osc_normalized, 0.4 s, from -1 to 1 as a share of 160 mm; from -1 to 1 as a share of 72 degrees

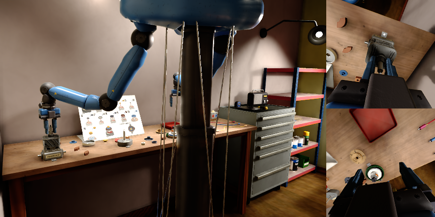R 635 -142 215, 0 0 -100, 0 -100 0, 94. L 210 691 149, 0 0 -100, -45 89 0, 28. Base. Camera -1098 384 464, 96 -23 -15, -23 -97 1

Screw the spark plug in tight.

[0.000, 0.000, 0.000, 0.000, 0.000, 0.000, -1.00, -0.002, -0.005, -0.002, 0.000, 0.000, 0.003, 1.00, 0.000, 0.000, 0.000]
